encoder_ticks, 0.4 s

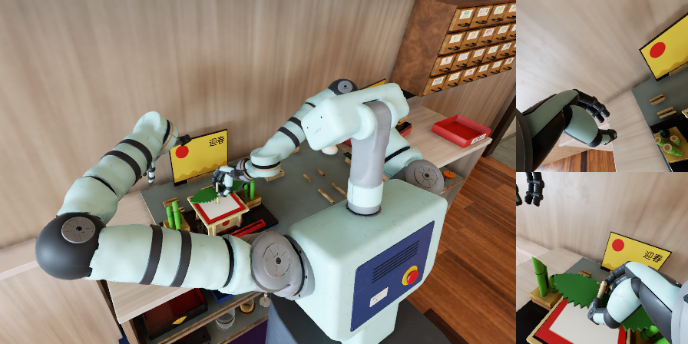R joints 129 29 -99 111 -144 65 -56, 460 150 952, 3 51 -86, 100 -1 2, 8, tips 14 23 91, 15 52 92, 5 37 56. L joints 145 98 -115 121 -125 90 -136, 498 331 1054, 0 0 -100, -94 -34 0, 22, tips 13 -22 105, 20 -57 105, 5 -57 105. Torso joints 164. Base. Camera -179 444 1584, 65 -45 -62, -53 -84 5
3511,2379,926,3317,407,2786,1416,8,14,23,91,15,52,92,5,37,56,3699,3162,743,3429,628,3068,501,22,13,-22,105,20,-57,105,5,-57,105,164,0,0,2048

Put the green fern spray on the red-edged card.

3463,2347,896,3314,323,2795,1464,6,15,24,90,15,49,91,5,37,57,3699,3163,743,3429,628,3068,501,22,13,-22,105,20,-57,105,5,-57,105,164,0,0,2048
